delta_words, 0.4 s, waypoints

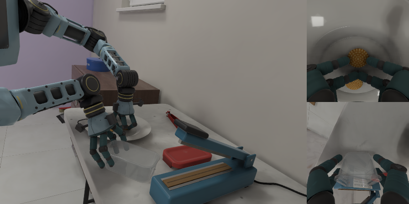R -71 355 550, 49 86 -17, 33 0 95, 69, tips 19 -43 131, 19 43 131, -19 47 131, -19 -47 131. L -78 387 792, 0 100 0, 60 0 -80, 30, tips 19 23 109, 19 -23 109, -19 -5 110, -19 6 110. Camera 387, 4 30 95, 99 -14 0

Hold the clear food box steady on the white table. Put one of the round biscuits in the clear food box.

R left 1 near 4 ccw 5 close 13t500505500i500493500m500491501r500510501 L up 16 near 1 tipaway 0 close 5t500498499i500503499m500505497r500495497
